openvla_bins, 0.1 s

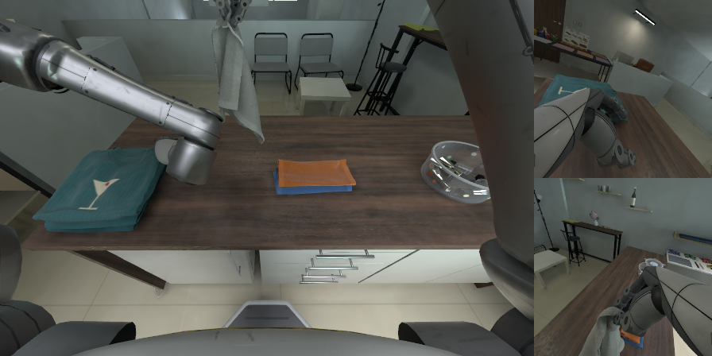R -73 -355 379, -3 26 96, 100 -6 5, 0, tips 16 35 134, 26 51 135, 7 52 136, -11 51 132. L -248 -106 543, 4 -29 96, 100 3 -3, 59, tips 12 -13 134, 25 -88 135, 7 -89 135, -11 -89 131. Base. Head 0 49. Camera 1380, 0 -66 -75

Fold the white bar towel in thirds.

128 128 128 128 128 128 0 128 128 128 128 128 128 128 128 128 128 128 128 137 124 127 138 127 127 146 128 128 128 128 128 128 128 128 128 128 128 128 128 128 128 128 128
